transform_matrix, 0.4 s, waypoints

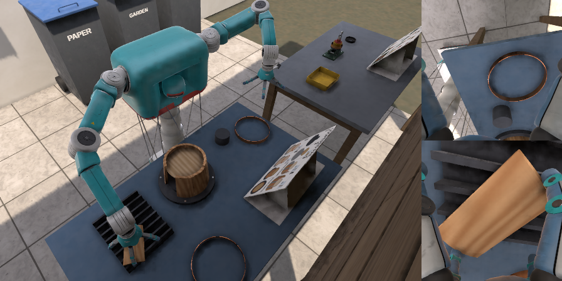R 528 -548 55, 0 -1 -100, 52 86 -1, 126, tips 0 -88 114, 76 0 120, 0 88 114, -74 0 121. L 334 404 186, 0 0 -100, 78 62 0, 126, tips 0 105 99, 104 0 100, 0 -104 100, -104 0 100. Base. Camera 972 -570 1067, -48 44 -76, 67 74 1
right matrix: -0.856 0.517 -0.001 0.528 0.517 0.856 -0.014 -0.548 -0.006 -0.013 -1.000 0.055; gripper: 0.126; thumb: 0.000 -0.088 0.114; index: 0.076 0.000 0.120; middle: 0.000 0.088 0.114; ring: -0.074 0.000 0.121
left matrix: -0.621 0.784 0.003 0.334 0.784 0.621 -0.001 0.404 -0.003 0.002 -1.000 0.186; gripper: 0.126; thumb: 0.000 0.105 0.099; index: 0.104 0.000 0.100; middle: 0.000 -0.104 0.100; ring: -0.104 0.000 0.100
base: 0.000 0.000 0.000

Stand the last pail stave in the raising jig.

right matrix: -0.856 0.518 -0.001 0.529 0.518 0.856 -0.014 -0.543 -0.007 -0.013 -1.000 0.098; index: 0.063 0.000 0.125; middle: 0.000 0.088 0.115; ring: -0.059 0.000 0.126
left matrix: -0.621 0.784 0.004 0.334 0.784 0.621 -0.001 0.404 -0.003 0.003 -1.000 0.186; index: 0.105 0.000 0.099; middle: 0.000 -0.106 0.098; ring: -0.106 0.000 0.098
